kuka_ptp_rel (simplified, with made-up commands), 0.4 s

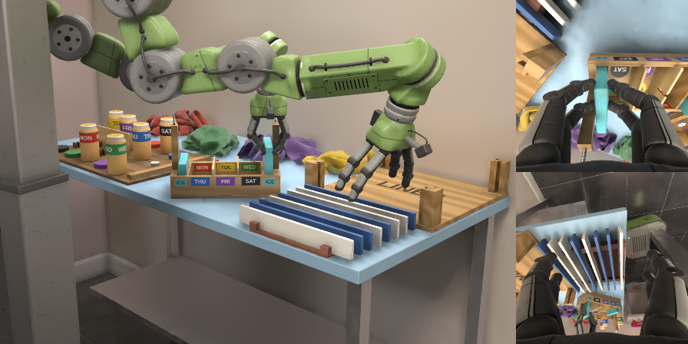R joints 70 15 70 12 131 151 -110, 290 -608 156, 11 33 -94, -95 31 0, 126, tips 18 -74 147, 18 74 147, -18 74 147, -18 -74 147. L joints -47 49 2 53 124 127 125, 522 -205 125, 15 10 -98, -58 81 -1, 14, tips 19 14 146, 18 -16 146, -18 -16 146, -18 15 146. Torso joints 757. Base. Camera -864 -1131 532, 79 55 -27, 57 -82 0

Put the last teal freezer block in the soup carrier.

L: PTP_REL {A1 -0.04, A2 0.09, A3 -0.44, A4 -0.25, A5 0.61, A6 -0.95, A7 0.75}
L: GRIP(0.0)
